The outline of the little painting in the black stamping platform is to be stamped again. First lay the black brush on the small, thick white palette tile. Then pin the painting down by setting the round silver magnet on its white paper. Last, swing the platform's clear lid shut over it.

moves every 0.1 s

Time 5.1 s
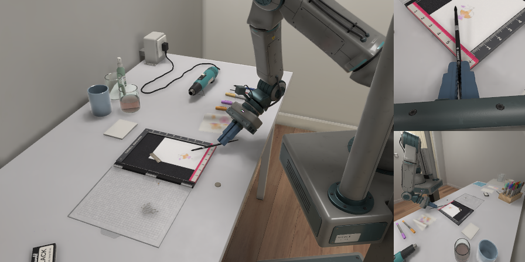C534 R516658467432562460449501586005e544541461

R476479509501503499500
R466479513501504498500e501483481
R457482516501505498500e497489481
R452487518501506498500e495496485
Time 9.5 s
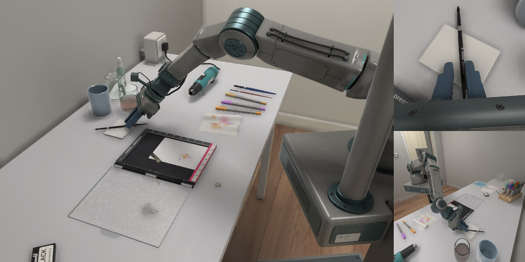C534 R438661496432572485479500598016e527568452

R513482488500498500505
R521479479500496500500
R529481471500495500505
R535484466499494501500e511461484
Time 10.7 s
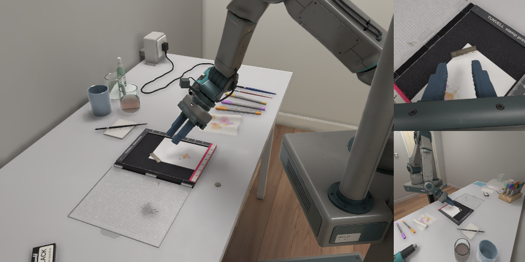C534 R482648454435570469457500590033e540530436

R541504461500493500500e506490491
R540506461499493500500e503494492
R539508462499493501500e499499493
R537513464499494501500
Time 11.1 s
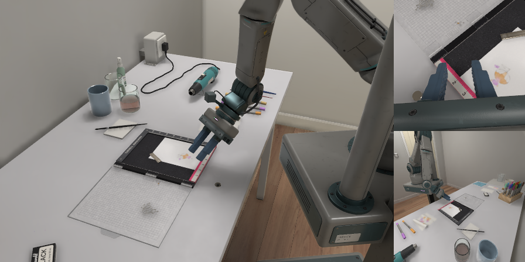C534 R499651437438569462448500585033e542527433

R534517468499494500500
R526519475500495500500
R518518483500497500500
R510514491
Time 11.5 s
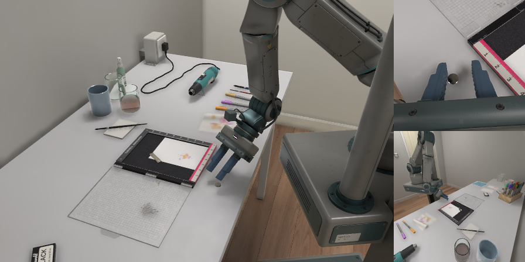C534 R510658426440568458442500582033e537533432

R504509497
hold
hold
hold
hold
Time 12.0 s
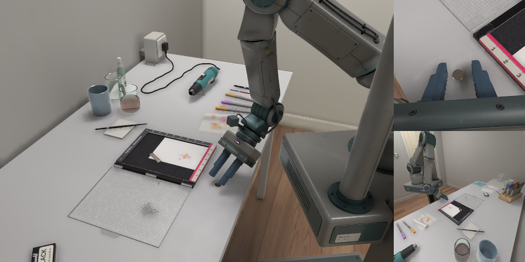C534 R511661426441568458442500581033e535536432

R500502499
R500503498
R500504498
R501504498
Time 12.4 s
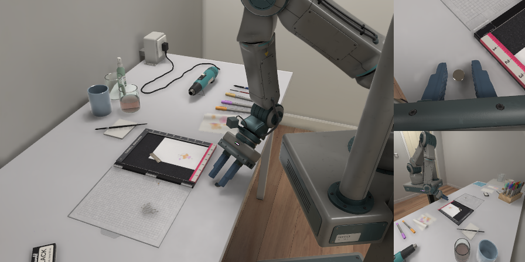C534 R511662425441568458442500582033e534537432

R501505499
R501505500
R500506500e495507499
R500506500e495508498
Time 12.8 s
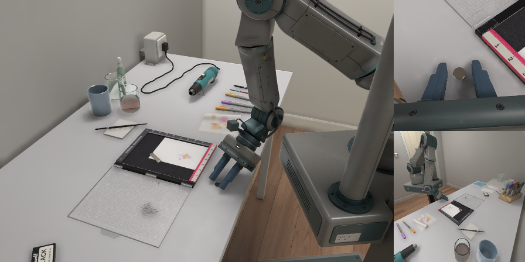C534 R512664425440568458442500582032e533539432

R500500500e501499501
hold
hold
hold
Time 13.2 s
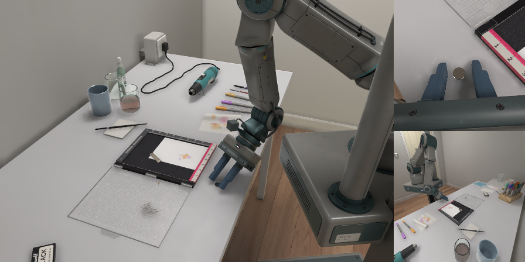C534 R512664425440568458442500582033e533539433

hold
hold
R500500499500500500480
hold
hold
